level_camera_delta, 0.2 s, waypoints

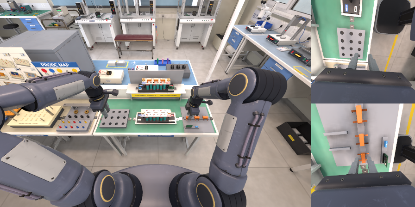R 234 648 437, 0 100 0, 0 0 -100, 25. L -272 511 367, 0 100 0, 0 0 -100, 30. Base. Head 0 50. Camera 698, 0 77 64, 100 0 0

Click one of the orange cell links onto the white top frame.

R499502500 L500500500
